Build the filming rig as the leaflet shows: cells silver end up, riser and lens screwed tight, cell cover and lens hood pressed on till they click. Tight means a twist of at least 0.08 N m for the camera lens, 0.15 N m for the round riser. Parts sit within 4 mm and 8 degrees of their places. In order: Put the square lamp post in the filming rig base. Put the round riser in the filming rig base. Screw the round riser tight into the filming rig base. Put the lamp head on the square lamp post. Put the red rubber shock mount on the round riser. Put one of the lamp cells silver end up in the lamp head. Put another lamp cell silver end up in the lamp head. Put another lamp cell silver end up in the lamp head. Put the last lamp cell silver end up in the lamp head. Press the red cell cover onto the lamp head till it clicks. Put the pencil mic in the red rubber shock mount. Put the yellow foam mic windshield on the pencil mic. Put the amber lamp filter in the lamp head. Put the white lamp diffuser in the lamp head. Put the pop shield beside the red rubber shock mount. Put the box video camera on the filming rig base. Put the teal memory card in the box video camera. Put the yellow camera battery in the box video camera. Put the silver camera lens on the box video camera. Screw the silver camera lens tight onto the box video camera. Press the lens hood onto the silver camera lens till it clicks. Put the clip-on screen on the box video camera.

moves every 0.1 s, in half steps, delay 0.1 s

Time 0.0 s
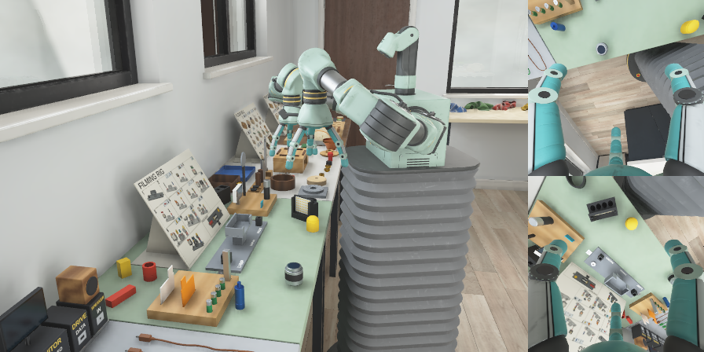C518 R522598623500600500503500400142t500418647i571541647m429541647e519557690 L530583538500600500496500600142t500582647i571459647m429459647e562550480

R502498502 L502498502
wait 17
R502498504
R503494512 L494496501500502500500
R504492522 L482498500500504500500t500496500i496502500m504502500
R504488542 L463500495500506500500t500495500
R504486562 L451504495498508500500t500492500i493504500m507504500
R502482586 L441506492498510502500t500489500i490506500m510506500
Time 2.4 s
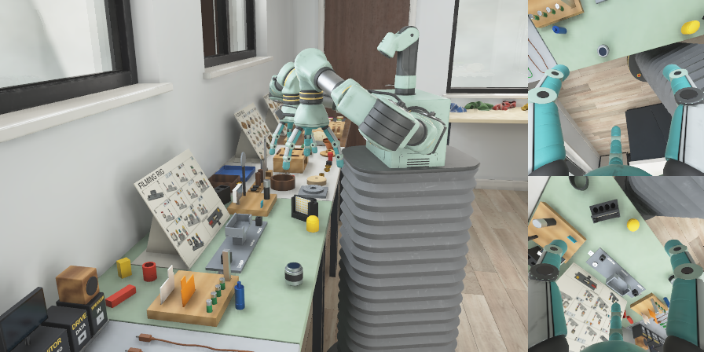C518 R523597627500600500503500400142t500418647i571541647m429541647e520556694 L527583537500600500498500600141t500578647i568461647m432461647e561549481

R504482606 L437508490500510502500t500490500i490506500m510506500
R505482620 L433512488500510502500t500493500i491506500m509506500
R506486626 L431518488500510500500t500495500i491506500m509506500
R504488628 L426524487498510500500t500495500i490506500m510506500
R504490628 L424530485500510502500t500494500i490505500m510505500
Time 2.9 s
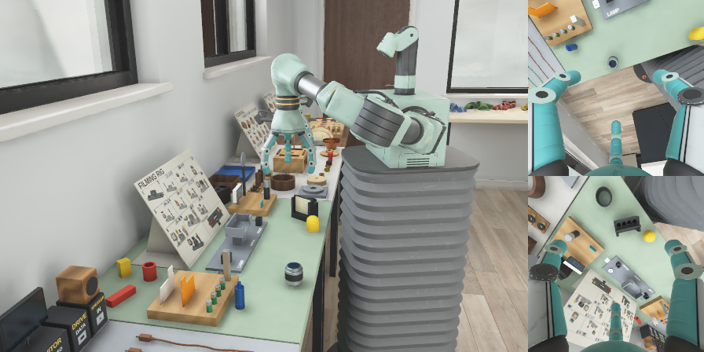C518 R522593651500600500503500400142t500418647i571541647m429541647e533554717 L511587534501600500506500600110t500565647i554469647m446469647e557549484

R504492628 L422536485500510502500t500492500i490505500m510505500
R504492628 L422542485500510502500t500492500i490506500m510506500
R504494624 L418554484498510502500t500492500i490506500m510506500
R505496616 L414568482498510502500t500492500i490506500m510506500
R503496598 L412586482500510502500t500491500i489506500m511506500
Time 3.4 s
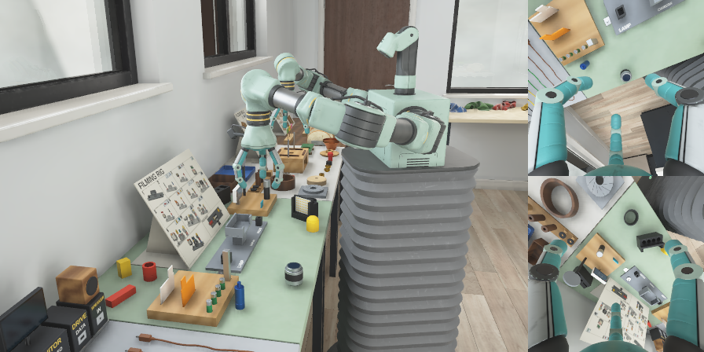C518 R522592684500600499503499400142t500418647i571541647m429541647e560555742 L490598529501600500515500599076t500552647i537479647m463479647e546554492

R503496578 L418600482500510502500t500489500i489506500m511506500
R503496554 L430612483500508502500t500488500i495503500m505503500
R503498534 L445616487500508502500t500488500i495503500m505503500e463574534
L463606491500506502500t500487500
R502498504 L477590494t500496499i493504498m507504498
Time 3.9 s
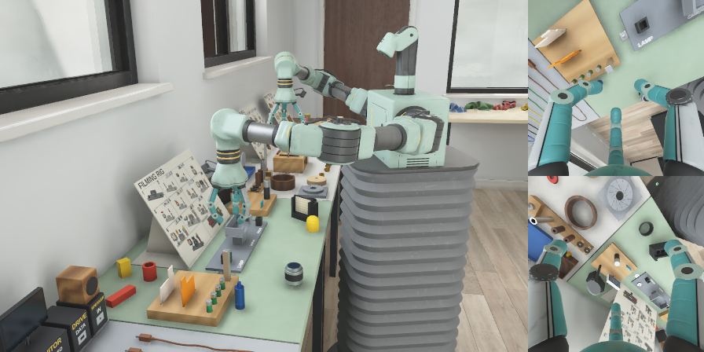C518 R522592699500600500503500400142t500418647i571541647m429541647e569556747 L472623526501600500523500597047t500535647i526485647m474485647e537568499

R504496500500500502500 L489562495t500489496i483510493m517510493
L496538496t500496499i496502499m504502499
L500516500t500490498i492504497m507504497
R502498498 Lt500502502i509495503m491495503
L504500500500502500500
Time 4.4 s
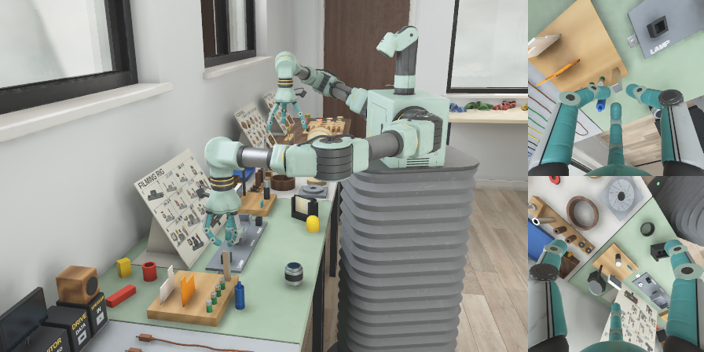C518 R522591700500600500503500400142t500418647i571541647m429541647e569557747 L470635525500600500523500597024t500524645i515491644m484491644e536573500

L504498500
hold
hold
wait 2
R506494497 L504494498
hold
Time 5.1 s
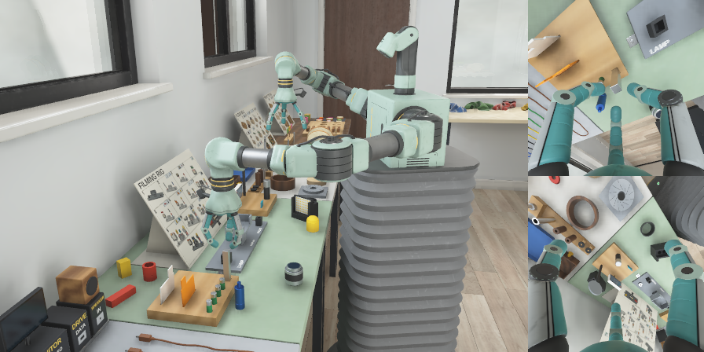C518 R522591700500600500503500400142t500418647i571541647m429541647e569557747 L470635525500600500524500597038t500527647i523487646m477487646e536574500

hold
L504498500
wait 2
L502506500
L502516498500498500500
L502530498
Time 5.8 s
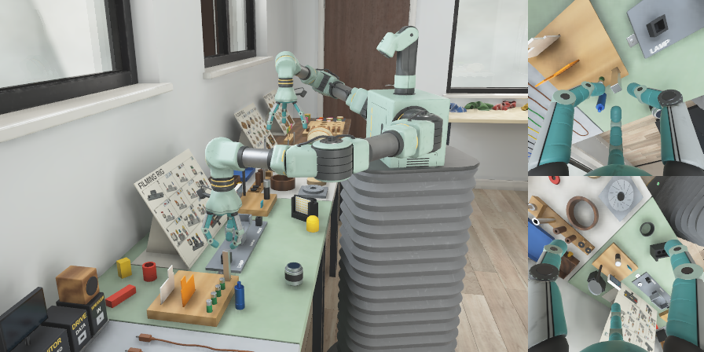C518 R523591699500600500503500400142t500418647i571541647m429541647e569556747 L470636525500600500524500597038t500527647i523487646m477487646e536574500

L502538498
L502536500
L502528500t500496500i497501500m503501500
L502514500t500495500i497502500m503502500
Lt500495500i497502500m503502500
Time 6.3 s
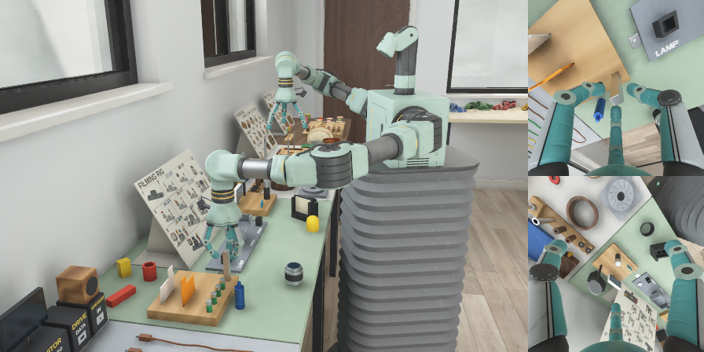C518 R522591699500600500503500400142t500418647i571541647m429541647e569556747 L470644525500600500523500597033t500524647i521487646m479487646e536578501

Lt500495500i497502500m503502500
Lt500495500i497502500m503502500
Lt500495500i496502500m503502500
Lt500495500m504502500
Lt500495500i496502500
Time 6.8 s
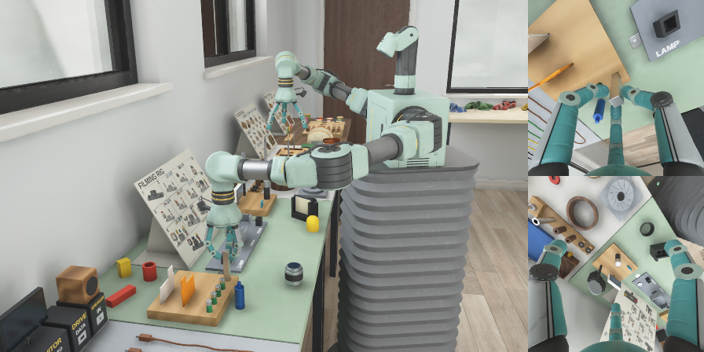C518 R523591699500600500503500400142t500418647i571541647m429541647e569556747 L470644525500600500523500597021t500516647i517490646m483490646e536579501

Lt500495500i496502500m504502500
L502490500t500495500m504502500
L502480500t500495500i501500500m501501500
L502468500t500496498i494503497m505503497
L504462498t500493495i487507493m512506493
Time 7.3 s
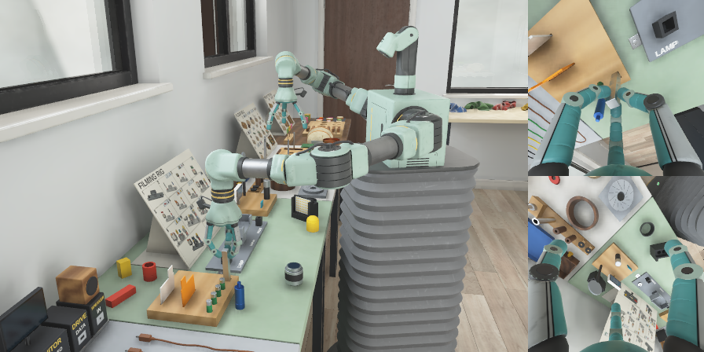C518 R522591699500600500503500400142t500418647i571541647m429541647e569556747 L470642525500600500523500597014t500510647i516491647m485492647e536578501

L504462498t500490493i483509491m516509491
L504470500i485508492m515507492
L504482500
hold
Lt500492496
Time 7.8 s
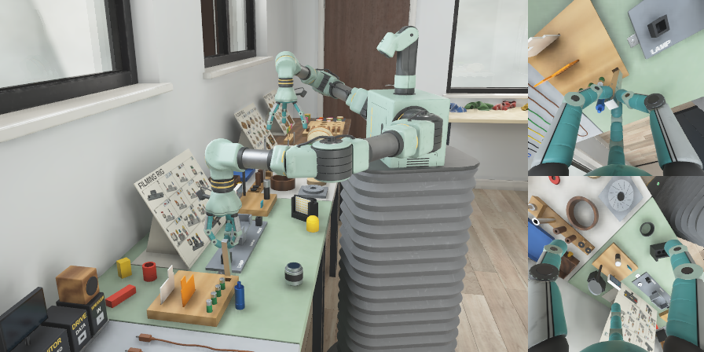C518 R523591699500600500503500400142t500418647i571541647m429541647e569556747 L470635525500600500523500597009t500508644i514494646m487494645e536574500

hold
hold
L503488508498500502500
L502480518
L502468540496500502500
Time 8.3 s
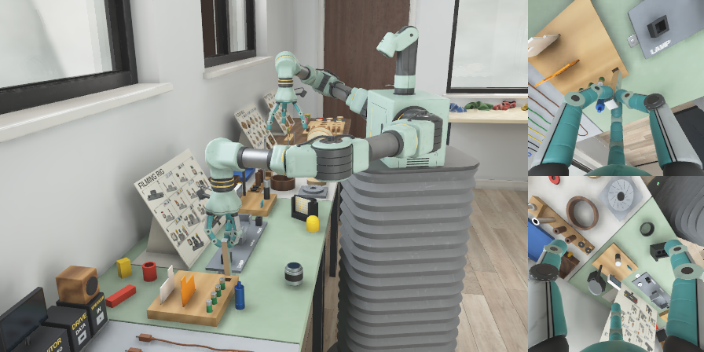C518 R522591699500600500503500400142t500418647i571541647m429541647e569556747 L470634526499600499523501597009t500508645i514494646m487494645e536573501

L500462562494500503500t500493496i484506492
L499460595492502503500
L499470617492502503500e460488568
L499486621490502503500e459500576
L500504606490502505500
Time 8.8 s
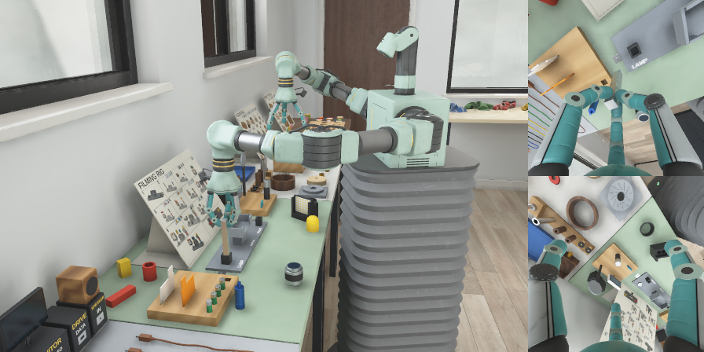C518 R523591700500600500503500400142t500418647i571541647m429541647e569557747 L469628547497600493524507597009t500508645i513494646m487494645e529569512

L499518576492502505500
L500526544494502505500
L502524518496500502500
L502514504
L504508498
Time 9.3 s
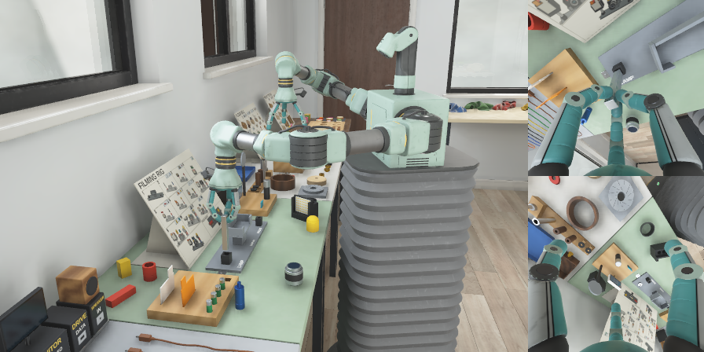C518 R523591699500600500503500400142t500418647i571541647m429541647e569556747 L468633559495599488525513596009t500508645i513494646m487494645e525572520

L504504496
L502502498
L502500498i484505491m515505492
L502500498
hold
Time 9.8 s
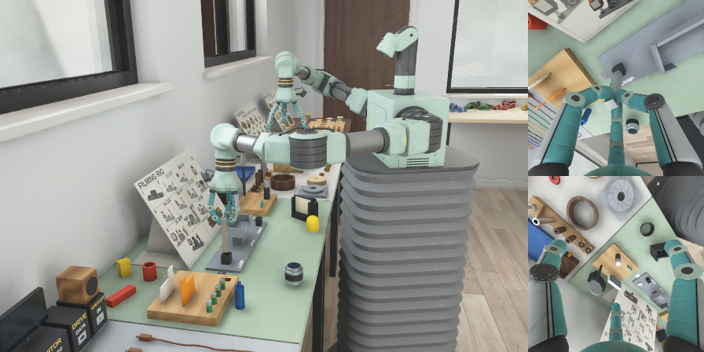C518 R522591700500600500503500400142t500418647i571541647m429541647e569556747 L468634558495599488525513596009t500508645i513494645m487494645e525573520

hold
L504498498
hold
hold
L502498498
Lt500494497i483505491
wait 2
L506500497m516505492
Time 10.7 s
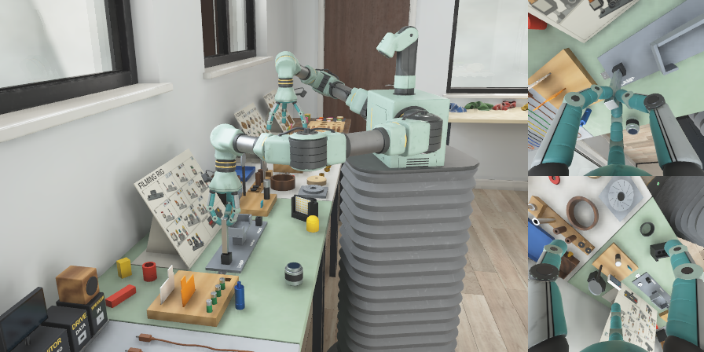C518 R522591700500600500503500400142t500418647i571541647m429541647e569556747 L468634558495599488525513596009t500508645i513494645m487494645e525573520

L506502497
L506504495
hold
L504502498
L502502498
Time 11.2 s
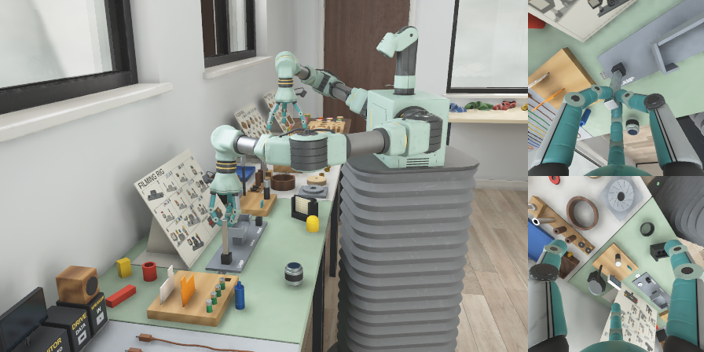C518 R523591700500600500503500400142t500418647i571541647m429541647e569556747 L468635558495599488525513596009t500508645i513494645m487494645e525573519

L502504498
L502506498t500495497
Lm516505491
L504504498
hold
